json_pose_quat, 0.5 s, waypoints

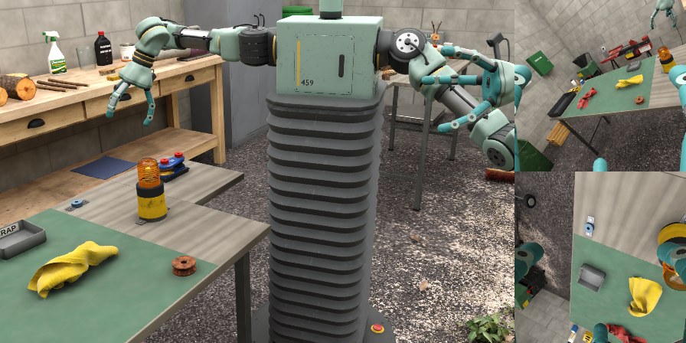R 285 -537 279, 26 -35 -90, 50 85 -18, 125, tips 0 -71 147, 61 35 147, -61 35 147. L 459 302 441, 28 -96 -7, -96 -28 -6, 142, tips 0 82 147, 71 -41 147, -71 -41 147. Base. Camera 1475 283 661, -87 -31 -38, -32 95 -2
{"right": {"position": [0.285, -0.537, 0.279], "rotation": [0.176, 0.240, 0.944, -0.140], "gripper": 0.125, "thumb": [0.000, -0.071, 0.147], "index": [0.061, 0.035, 0.147], "middle": [-0.061, 0.035, 0.147]}, "left": {"position": [0.459, 0.302, 0.441], "rotation": [0.393, 0.572, -0.455, 0.558], "gripper": 0.142, "thumb": [0.000, 0.082, 0.147], "index": [0.071, -0.041, 0.147], "middle": [-0.071, -0.041, 0.147]}, "base": [0.000, 0.000, 0.000]}

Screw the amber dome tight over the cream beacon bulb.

{"done": true}
